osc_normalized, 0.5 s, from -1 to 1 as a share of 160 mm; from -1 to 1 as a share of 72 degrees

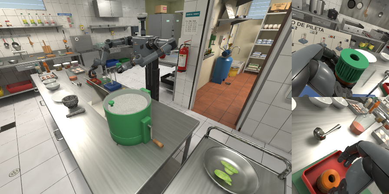R 687 -278 106, 4 6 -100, 40 -92 -4, 62, tips 17 7 124, 27 86 125, 6 86 125, -13 40 67. L 585 201 274, 15 -80 -58, -98 -18 0, 49, tips 17 -12 123, 26 -79 125, 6 -77 125, -14 -43 56. Base. Camera 1234 1224 656, -60 -61 -51, -70 71 -3

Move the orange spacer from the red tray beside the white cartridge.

[-0.001, 0.004, 0.005, -0.028, 0.029, -0.032, -0.29, 0.000, 0.000, 0.000, 0.000, 0.000, 0.000, 0.000, 0.000, 0.000, 0.000, 0.000, 0.000, 0.000, 0.000, 0.000, 0.000, 0.000, 0.000, 0.29, 0.000, 0.000, 0.000, 0.000, 0.000, 0.000, 0.000, 0.000, 0.000, 0.000, 0.000, 0.000, 0.000, 0.000, 0.000]
